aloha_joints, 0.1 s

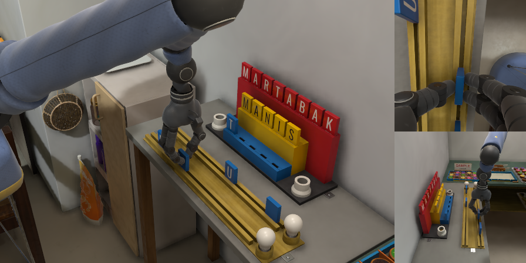R joints -34 126 23 135 -59 10 -9, 525 -394 61, 0 0 -100, -97 26 0, 10, tips 0 -18 176, 15 15 178, -15 14 178. Torso joints 569. Camera -241 -1166 841, 61 57 -54, 68 -73 0
[-0.590, 2.201, 0.409, 2.356, -1.022, 0.174, -0.161, 0.07, 0.000, -0.018, 0.176, 0.015, 0.015, 0.178, -0.015, 0.014, 0.178, 0.569]

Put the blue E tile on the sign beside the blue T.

[-0.592, 2.201, 0.409, 2.357, -1.021, 0.171, -0.161, 0.05, 0.000, -0.019, 0.176, 0.015, 0.013, 0.178, -0.015, 0.012, 0.178, 0.569]
